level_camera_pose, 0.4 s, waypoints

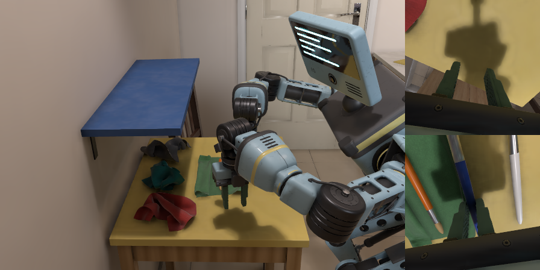R 112 669 1116, 0 100 0, 100 0 -5, 13. L 59 643 894, -1 100 -1, 98 1 20, 40. Base. Camera 715, -2 44 90, 100 5 0
R528667529500600500600500495013 L515661473499600499598501520040 B500500500

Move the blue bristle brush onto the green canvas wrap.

R515671530499600499600501497010
